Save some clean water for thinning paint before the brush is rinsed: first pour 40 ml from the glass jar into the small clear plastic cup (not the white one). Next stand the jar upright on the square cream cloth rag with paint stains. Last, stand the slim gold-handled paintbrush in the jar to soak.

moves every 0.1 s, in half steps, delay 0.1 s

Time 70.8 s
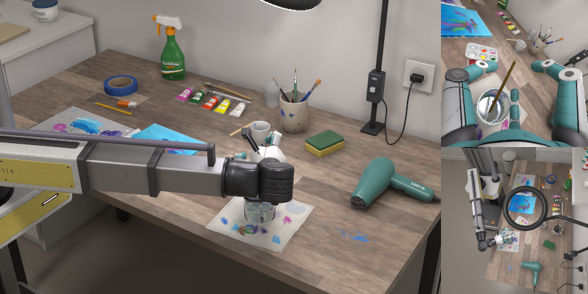C532 R519709573493534594600503507065t500459644i535520643m465521643e499688519

Rm499500500
hold
hold
hold
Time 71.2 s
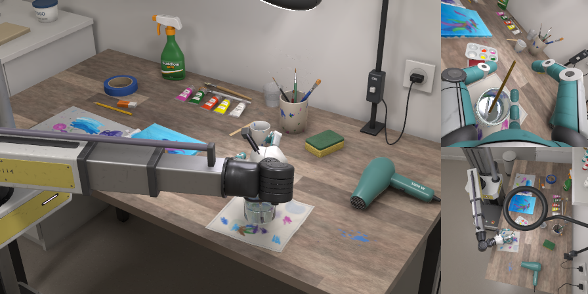C532 R519709573493534594600503507066t500459643i536520643m465520643e499688519

hold
R500500498
R501500484
R503500468
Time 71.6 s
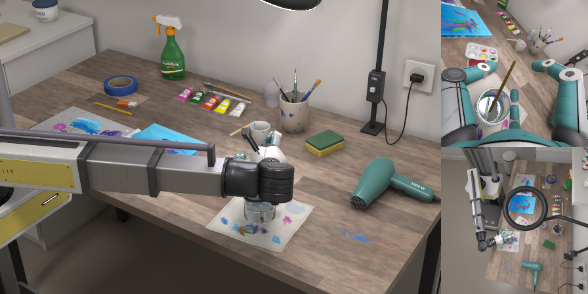C532 R519709572493534594600503507066t500459643i536520643m464520643e499688518

R504500446
R504500430
R504500420
R506500424
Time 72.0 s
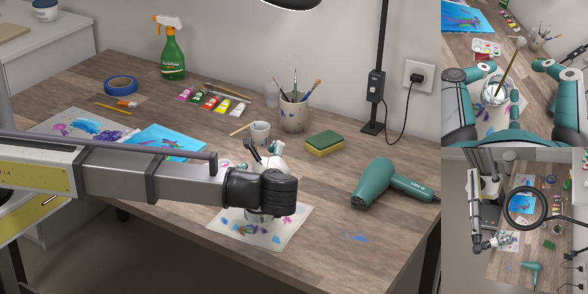C532 R520709558493534594600503506066t500459643i536520643m464520643e500688507

R505500436
R504500448
R501500464
R502500476
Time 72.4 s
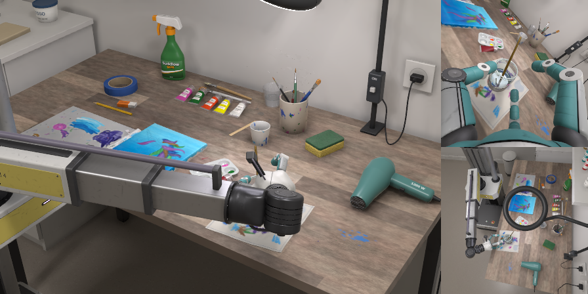C532 R521709547493534594600503507066t500459643i536520643m464520643e502688497

R501500490
hold
hold
hold
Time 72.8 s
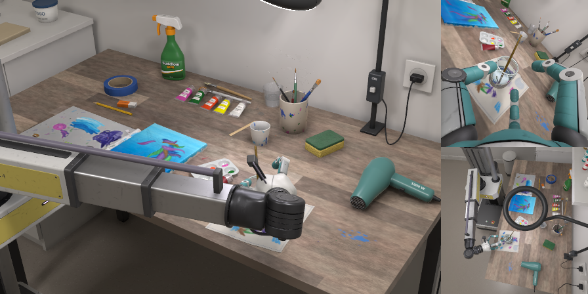C532 R521709546493534594600503507066t500459643i536520643m464520643e502688496

hold
hold
hold
hold
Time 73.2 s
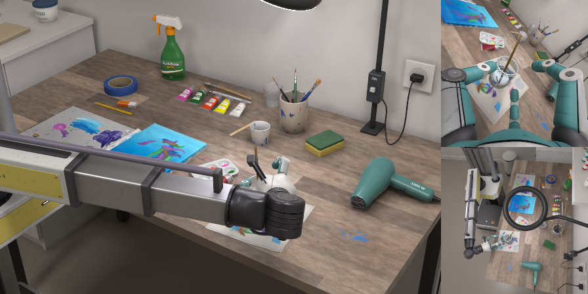C532 R521709546493534594600503507066t500459643i536520643m464520643e502688496

hold
hold
hold
hold
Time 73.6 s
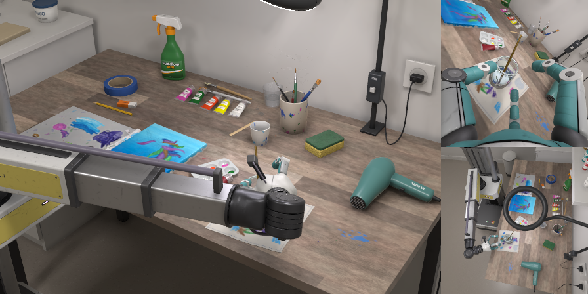C532 R521709546493534594600503507066t500459643i536520643m464520643e502688496

hold
hold
hold
hold
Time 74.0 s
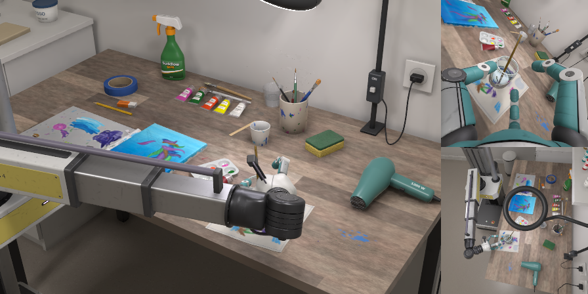C532 R521709546493534594600503507066t500459643i536520643m464520643e502688496

done
